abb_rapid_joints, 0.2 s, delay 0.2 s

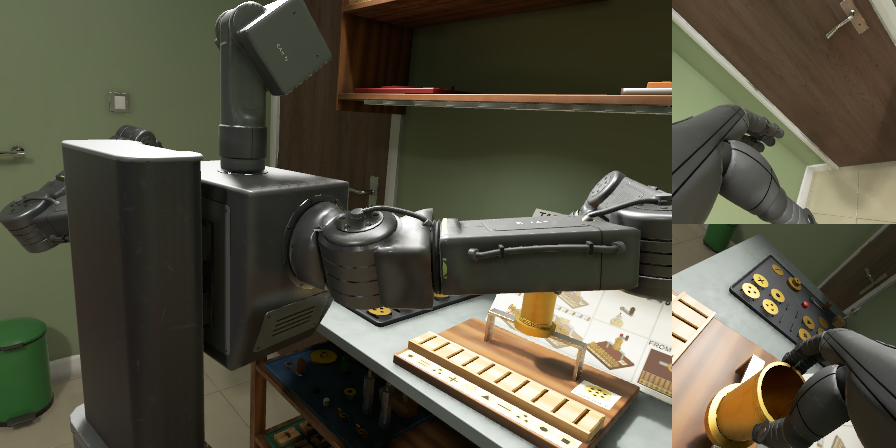R joints 109 62 -107 87 128 -68 -56, 525 -281 1020, -1 -1 -100, 28 96 -1, 49, tips 13 8 105, 20 70 105, 5 69 105, -9 36 47, -18 35 43. L joints 116 130 -85 117 76 -64 10, 294 609 1079, 31 14 -94, -85 -40 -34, 81, tips 13 10 103, 18 -89 104, 3 -90 105, -11 -90 102, -24 -88 86. Torso joints 683. Base. Camera -324 -514 1304, 73 64 -24, 67 -74 6
T_ROB_R: MoveAbsJ [109.0,62.2,-106.7,87.4,128.3,-68.4,-55.7], vmax, fine, tool0;
T_ROB_R: g_MoveTo 48.5;
T_ROB_R: Set_thumb [13.1,8.5,104.8];
T_ROB_R: Set_index [19.5,69.8,105.4];
T_ROB_R: Set_middle [5.1,69.4,105.4];
T_ROB_R: Set_ring [-8.5,35.7,47.1];
T_ROB_R: Set_little [-18.2,35.1,42.7];
T_ROB_L: MoveAbsJ [115.9,129.9,-84.7,117.2,76.5,-63.8,10.1], vmax, fine, tool0;
T_ROB_L: g_MoveTo 80.6;
T_ROB_L: Set_thumb [12.6,10.4,103.3];
T_ROB_L: Set_index [17.7,-89.1,104.2];
T_ROB_L: Set_middle [3.3,-89.6,105.2];
T_ROB_L: Set_ring [-10.5,-90.1,102.1];
T_ROB_L: Set_little [-23.7,-87.9,85.7];
Set_torso [683.3];
Set_base [0.0,0.0,0.0];

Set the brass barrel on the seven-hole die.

T_ROB_R: MoveAbsJ [121.3,68.8,-117.7,110.5,87.1,-53.6,23.8], vmax, fine, tool0;
T_ROB_R: g_MoveTo 33.6;
T_ROB_R: Set_thumb [14.6,40.3,97.8];
T_ROB_R: Set_index [18.8,54.2,103.2];
T_ROB_R: Set_middle [5.3,53.1,101.0];
T_ROB_R: Set_ring [-8.8,35.1,46.9];
T_ROB_R: Set_little [-17.9,35.1,42.6];
T_ROB_L: MoveAbsJ [115.9,129.9,-84.8,117.3,76.4,-63.7,10.1], vmax, fine, tool0;
